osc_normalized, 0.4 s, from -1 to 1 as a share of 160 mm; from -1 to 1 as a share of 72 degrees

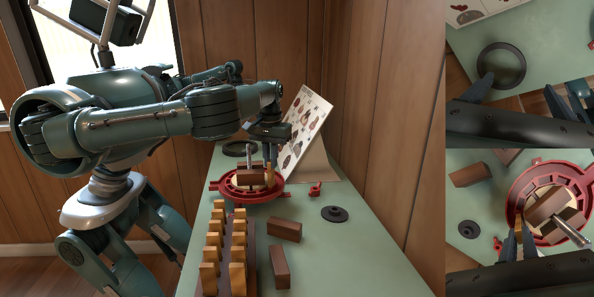R 422 95 138, 0 1 -100, -94 35 0, 11. L 258 450 169, 1 -1 -100, -35 -94 1, 91. Base. Camera 487 -607 480, -26 89 -38, 97 24 -10

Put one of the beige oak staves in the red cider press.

[0.000, 0.001, -0.025, 0.000, 0.000, 0.000, 1.00, 0.000, 0.000, 0.000, 0.000, 0.000, 0.000, -0.66, 0.000, 0.000, 0.000]
